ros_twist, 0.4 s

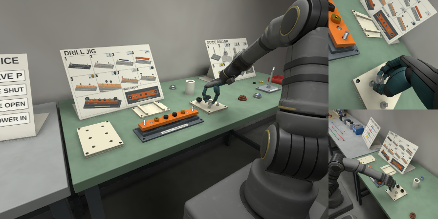R 473 -189 50, 0 0 -100, 94 34 0, 19, tips 13 24 104, 20 55 105, 5 55 105. Base. Camera -49 383 369, 76 -48 -44, -53 -85 0

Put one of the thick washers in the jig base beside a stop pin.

twist: {linear: {x: -0.009, y: 0.149, z: 0.069}, angular: {x: -0.01, y: -0.01, z: -0.21}}
gripper: {position: 0.004}
thumb: {thumb_x: 0.000, thumb_y: 0.000, thumb_z: 0.000}
index: {index_x: 0.000, index_y: 0.000, index_z: 0.000}
middle: {middle_x: 0.000, middle_y: 0.000, middle_z: 0.000}
cmd_vel: {linear: {x: 0.000, y: 0.000}, angular: {z: 0.000}}
